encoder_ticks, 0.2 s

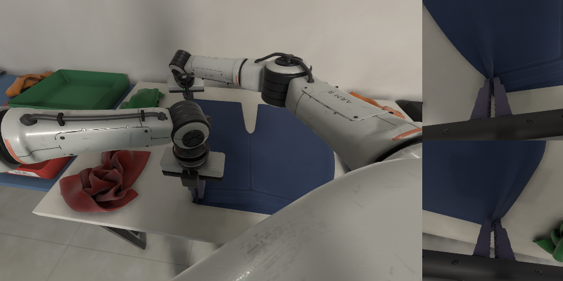R joints 83 19 -92 46 -120 63 61, 744 -258 839, 49 -22 -84, 42 91 0, 8. L joints 94 -5 -102 94 93 -77 62, 334 -102 835, 0 -1 -100, -60 -80 0, 7. Torso joints 316. Base. Head -29 49. Camera 138 -37 1283, 58 -32 -75, -48 -88 0
2988,2263,996,2576,685,2769,2744,8,3122,1986,884,3115,3110,1176,2752,7,316,0,0,2048,1722,2601

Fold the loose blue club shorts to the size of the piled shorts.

2984,2267,995,2572,687,2766,2738,6,3119,1977,881,3113,3108,1176,2758,4,315,0,0,2048,1724,2601
